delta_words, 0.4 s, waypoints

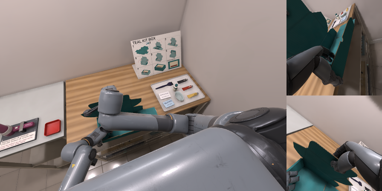R -165 509 297, -4 100 7, -35 -8 93, 0, tips 19 45 120, 25 59 124, 6 59 124, -14 59 122. L -229 725 172, -1 100 10, -48 8 -87, 68, tips 17 -4 124, 27 -89 125, 6 -89 124, -16 -88 121. Base. Camera 1613, 0 84 55, 100 0 0

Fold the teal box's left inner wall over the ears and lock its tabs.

R left 1 down 6 tipnear 1t503518492i499484493m500496499r500499500 L left 18 down 7 away 6 tipnear 2 cw 17 close 12t501492500i500507500m500505500r500501500 B500500500
